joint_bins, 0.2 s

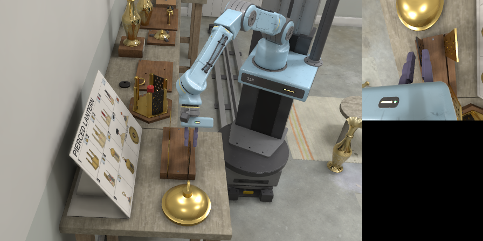R joints 14 59 5 64 -134 -36 -56, 813 -86 128, 56 26 -79, 42 -91 0, 16. Torso joints 495. Base. Camera 1686 245 986, -71 -30 -63, -43 90 6

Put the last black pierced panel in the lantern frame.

125 132 127 126 129 132 128 57 128 128 128 128
